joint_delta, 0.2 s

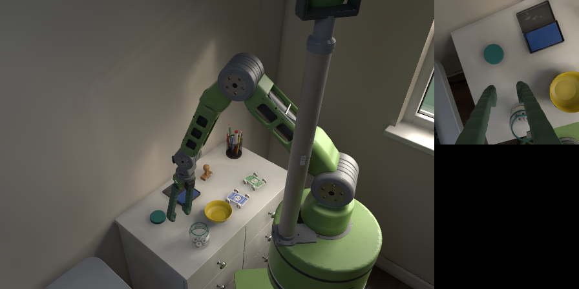R joints -65 42 116 2 12 -150, 301 489 116, 7 15 -99, 55 -83 -9, 48. Torso joints 108. Camera -745 409 1299, 78 -5 -63, -6 -100 1

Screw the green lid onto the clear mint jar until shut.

R510569355482618527528
